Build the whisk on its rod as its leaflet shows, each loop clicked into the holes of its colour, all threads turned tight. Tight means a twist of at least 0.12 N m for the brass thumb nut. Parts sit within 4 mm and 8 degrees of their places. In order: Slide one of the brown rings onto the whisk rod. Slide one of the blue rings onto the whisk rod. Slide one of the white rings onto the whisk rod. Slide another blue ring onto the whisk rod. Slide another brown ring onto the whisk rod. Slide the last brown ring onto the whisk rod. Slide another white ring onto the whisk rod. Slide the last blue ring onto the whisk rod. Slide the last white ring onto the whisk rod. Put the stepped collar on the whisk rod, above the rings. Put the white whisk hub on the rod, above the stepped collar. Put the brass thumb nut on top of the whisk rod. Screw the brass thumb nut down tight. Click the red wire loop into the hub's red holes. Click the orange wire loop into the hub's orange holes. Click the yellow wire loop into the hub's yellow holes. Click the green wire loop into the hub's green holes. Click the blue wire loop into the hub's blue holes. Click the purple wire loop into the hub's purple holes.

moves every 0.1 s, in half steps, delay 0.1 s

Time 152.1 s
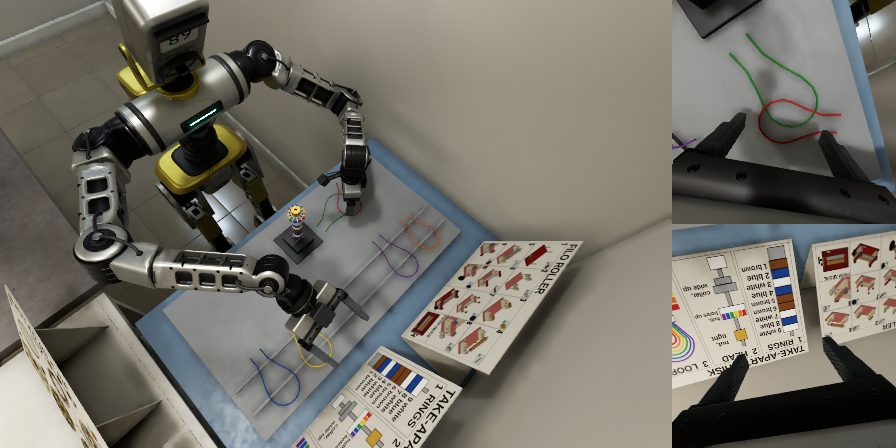C564 R516687274567560456559493581098e407651306 L522733388500600500492500600098e519701457

R463620501515510527500e512524502
R463618501515510527500
R462616499517512528500
R461612501515510525500
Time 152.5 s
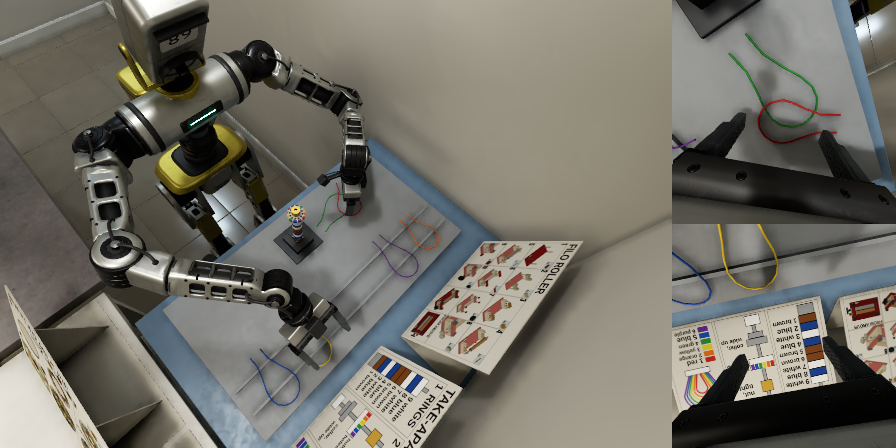C564 R507713274549577459566497575098e411659307 L522733388500600500492500600098e519701457

R469592502512508521500
R478566500509506514500
R489534502505502507500
R496512501
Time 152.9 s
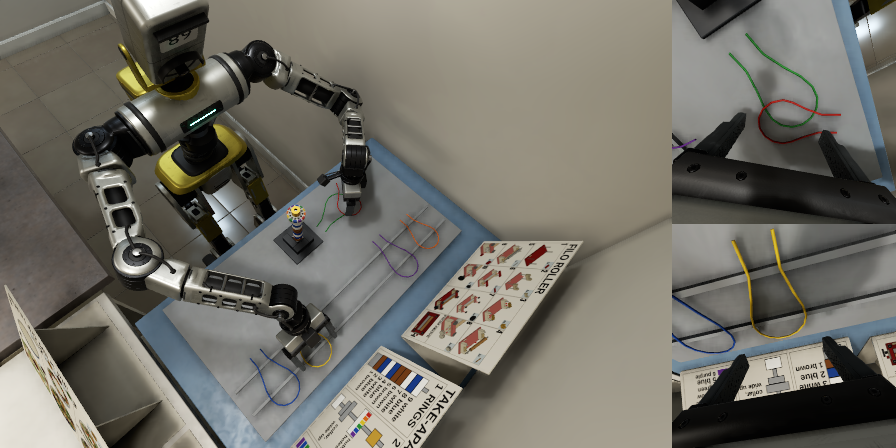C564 R501732274536586464571500571098e413666308 L522733388500600500492500600098e519701457

hold
hold
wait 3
R500498498
hold
